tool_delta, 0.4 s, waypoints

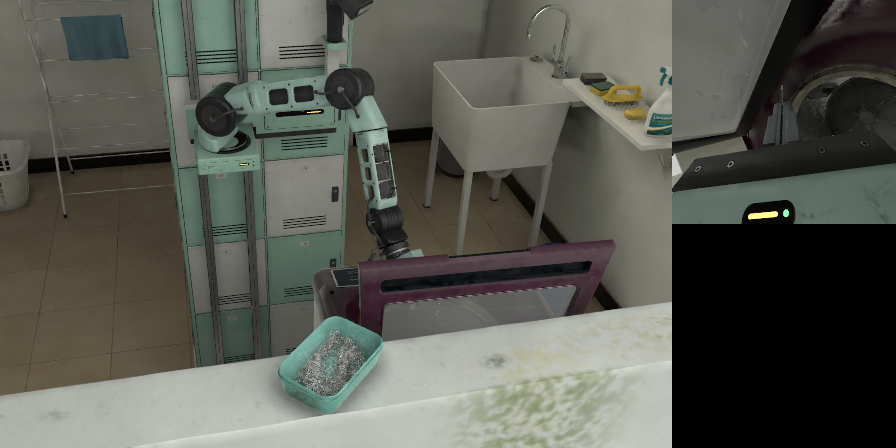R 230 1165 1350, 36 67 -65, -72 65 26, 1. Camera 2211, 1 57 82, 100 -2 0

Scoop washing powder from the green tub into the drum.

R495496499467509489499
